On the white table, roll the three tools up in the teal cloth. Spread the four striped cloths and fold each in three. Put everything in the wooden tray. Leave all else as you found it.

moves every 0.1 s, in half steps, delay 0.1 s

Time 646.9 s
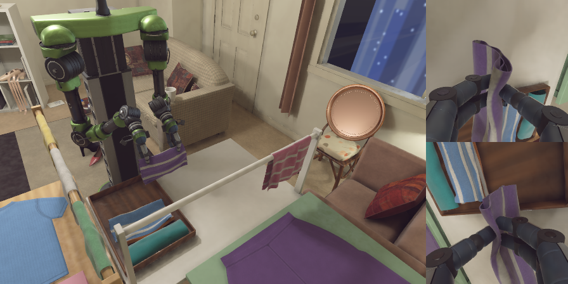C536 R434705484529588463461546580000t500491643i512507645m488508645e341711537 L465705508529588463555453431000t500510644i512492645m488493645e429711615

hold
hold
L493500498
hold
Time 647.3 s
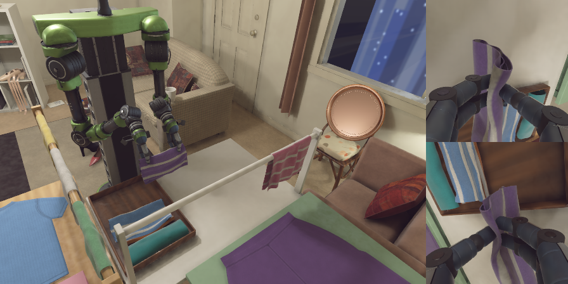C536 R435705485529588463461546579000t500491643i512507645m488508645e341711538 L467705509529588463555453431000t500510644i512492645m488493645e429711615

hold
hold
hold
hold
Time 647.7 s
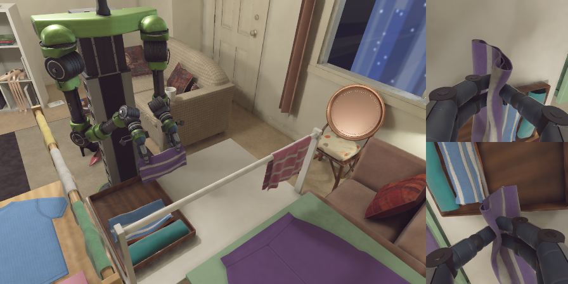C536 R435705484529588463461546580000t500491643i512507645m488508645e341711538 L466705509529588463555453431000t500510644i512492645m488493645e429711614

hold
hold
hold
hold
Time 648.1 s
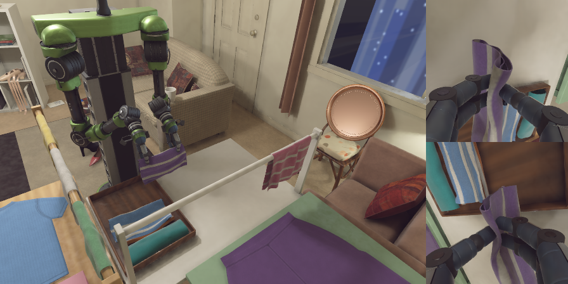C536 R435705485529588463461546580000t500491643i512507645m488508645e341711538 L466705509529588463555453431000t500510644i512492645m488493645e429711614

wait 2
R493502488 L493502488
R487502474498502501500 L487502474498502501500
R478504453498504504500 L480502452500504503500
R473504437497506505500 L473504437498506504500
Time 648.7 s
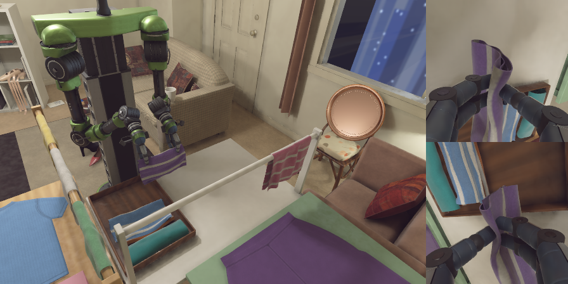C536 R434705482528588462461547580000t500491643i512507645m488508645e341711538 L465705506528588463555453431000t500510644i512492645m488493645e430711611

R468504428498508507500 L467504426498506504500
R466504425497508505500 L463504425498506504500
R463504427497508505500 L463504427497506505500
R462506430497508505500 L462506430497508505500
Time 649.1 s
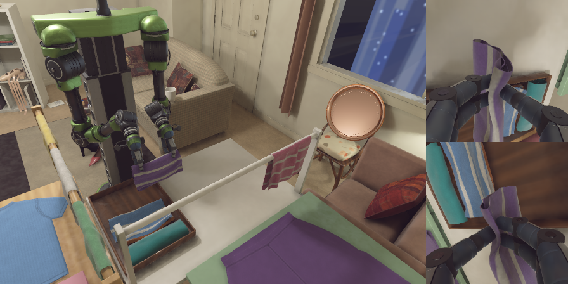C536 R429706471524589460463546581000t500491643i512507645m488508645e343711538 L460706495525589461554454429000t500510644i512492645m488493645e431711601

R461506431498506507500 L462506433498506507500
R461506434498506507500 L459506433499506506500
R458506434498504507500 L458506434499504506500
R456506435498504507500 L455506434499504506500
